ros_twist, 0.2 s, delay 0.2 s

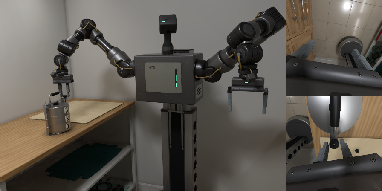R 292 -578 1049, 0 0 -100, 33 -95 0, 33. L 451 475 1082, 0 0 -100, 0 -100 0, 110. Base. Camera 1528 587 1368, -87 -45 -21, -45 89 -4

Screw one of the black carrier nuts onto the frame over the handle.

right_twist: {linear: {x: 0.000, y: 0.000, z: 0.000}, angular: {x: 0.00, y: 0.01, z: 2.09}}
right_gripper: {position: 0.033}
left_twist: {linear: {x: 0.000, y: 0.000, z: 0.000}, angular: {x: 0.00, y: 0.00, z: 0.00}}
left_gripper: {position: 0.110}
cmd_vel: {linear: {x: 0.000, y: 0.000}, angular: {z: 0.00}}
